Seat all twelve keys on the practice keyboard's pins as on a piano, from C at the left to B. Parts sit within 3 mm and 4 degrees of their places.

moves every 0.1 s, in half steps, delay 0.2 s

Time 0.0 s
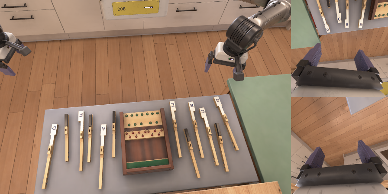C562 R383659367502600498486498401094e343617439 L575652358498600496402499519094e632620417

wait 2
R500502498500498500500
R500504496500494500500
R500506494498488500500
R502508494498484502500
R503510492498480502500
R503512486496476502500
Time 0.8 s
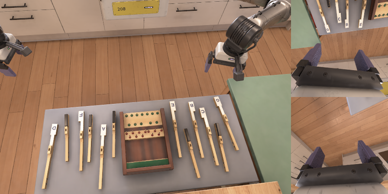C562 R383660366502600498491498400094e343618439 L575652358498600496402499519094e632620417

R503516484496472502500
R505518484496466502500
R505518482496462504500
R508520479496458504500
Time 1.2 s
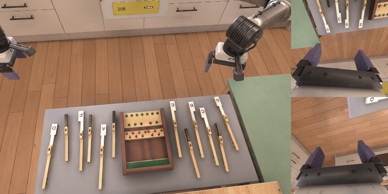C562 R384662364501600496508495400094e343621437 L575652358498600496402499519094e632620417

R508522477494456504500
R510522475494452506500
R512524473493448508500
R516526471493444508500
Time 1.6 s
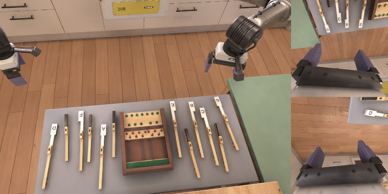C562 R385667359501600492539492408094e343625433 L575652358498600496402499519094e632620417

R518526469493442509500
R521526468493438511500e508530471 Le500500502
R523526468493434511500
R525524466491432513500
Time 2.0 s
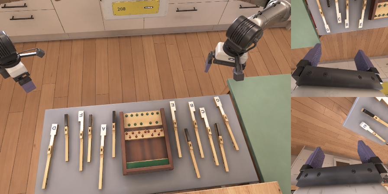C562 R388672353499599487573492432094e344634427 L575652358498600496402499519094e632620417

R529528464491432515500
R531526462491430517500e515532463
R533524462492428519500e515526463
R537522463492426519500
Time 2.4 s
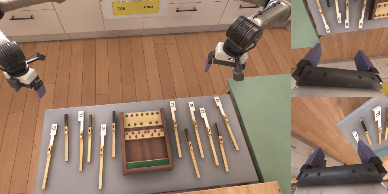C562 R394678346497598480597498478094e346640420 L575652358498600496402499519094e632620417

R541522463492424521500
R543520463490424523500
R545518463490424525500
R547516464490424527500
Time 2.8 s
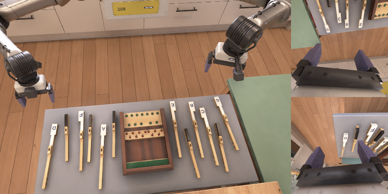C562 R402683337496596473594513533094e350647411 L575652358498600496402499519094e632620417

R549514464490424529500
R551512466490426531500
R555508466489428533500
R555506468489428533500
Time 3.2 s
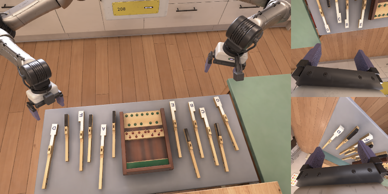C562 R412687329496593463556533576094e356653403 L575652358498600496402499519094e632620417

R555506470489430533500
R554504472489432535500
R556502474489436535500
R556500476489438535500e533516468
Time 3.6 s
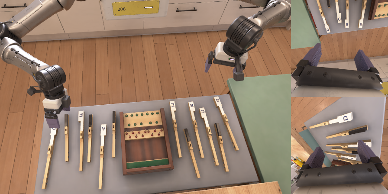C562 R424689323496588453500547588094e362657395 L575652358498600496402499519094e632620417

R554498478489440535500e532516470
R554496480487442535500e530510472
R552494482487446535500e530506472
R549494484489452535500e528506474
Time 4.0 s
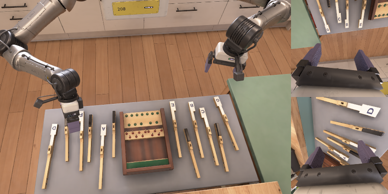C562 R436689317497583445448546572094e370659387 L575652358498600496402499519094e632620417

R547494486489454533500e528506476
R545494487490458531500e526504478
R541494489490462529500e523506482
R537494491490466527500e521504484
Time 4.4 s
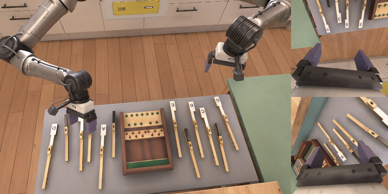C562 R447687314499577437415533541094e376661382 L575652358498600496402499519094e632620417

R535494493490468523500e519502485
R531492494492472521500e517500487
R527494494492476519500e515500489
R522494496493482515500e515498489
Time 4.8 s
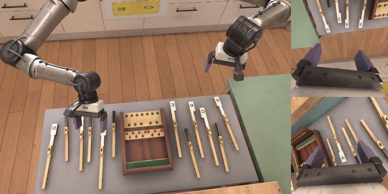C562 R456686312501572431402516514094e381661378 L575652358498600496402499519094e632620417

R520496498495486512500e511504493
R514498499495488510500
R508500499497492508500
R504498500500496504500
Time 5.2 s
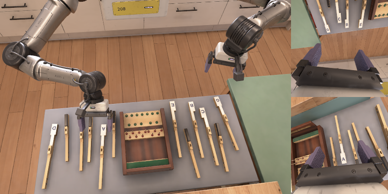C562 R461685311503569428400504499094e384662375 L575652358498600496402499519094e632620417

hold
hold
R503520492500500500460 L486514495492498501460
R503540484500500500460 L469530488484494501460
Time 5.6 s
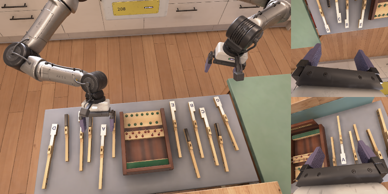C562 R462685311503568427400500495094e385661375 L575652358498600496402499519094e632620417

R502550480500500500460 L455546482476490500460
R501546482498500500460 L446554478470488502500
R501534486498500500460 L440558475468488501460
R501520492500500500460 L440558475466490501460
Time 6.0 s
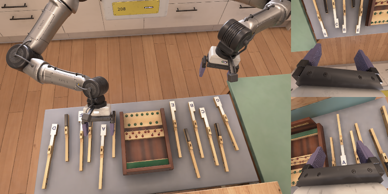C562 R463691308503568427400500495083e387664375 L569657355499599486401501515089e631622415

R500510496500500500460 L440558475466490501460
R500506498500500500467 L442558477466488503461e475532464
Re500500500 L442558477466488503500e467534459
L442558475466488501500
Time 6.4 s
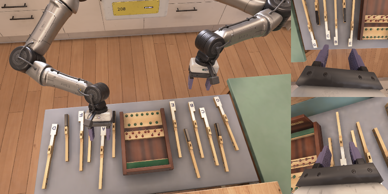C562 R463697306503568427400500495047e388667375 L557670350500592462400503506053e627629408

L444562472466488501500
L450566470468488501500
L468564467474490502500
L487558465480494500500
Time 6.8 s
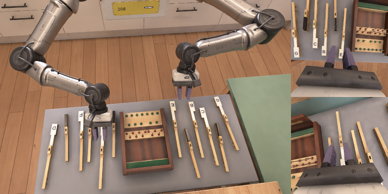C562 R463697305503568427400500495023e388667375 L544683344504580440400502496023e619638399

L500542474486496499500
L503524484
L503512490498498500500
L502508494498498500500
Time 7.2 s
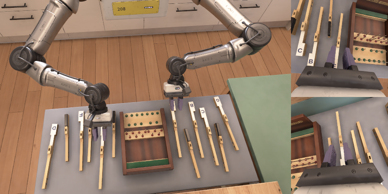C562 R463697306503568427400500495023e388667375 L539695337507569428400500491023e613649395

hold
hold
hold
L500516496
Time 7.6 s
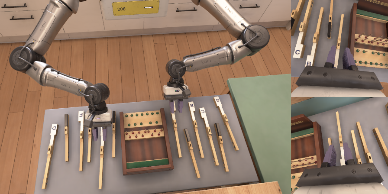C562 R463697305504568427400500495023e388667375 L540697336508568427401500490023e613650395

L501534492
L501546490
L501546490
L501544490
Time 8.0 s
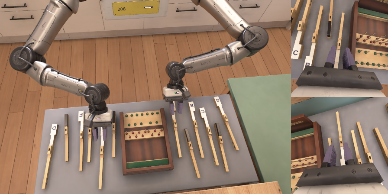C562 R463697305504568427400500495023e388667375 L540701335508568427401500490023e612652395

L501538492
L502522496
hold
L500500500
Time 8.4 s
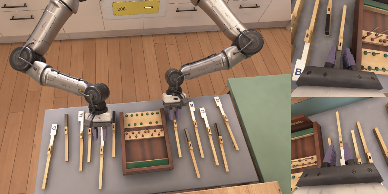C562 R463697306503568427400500495023e388667375 L540710333508568427401500490023e610657395

L500500500500500500477
hold
hold
hold
hold
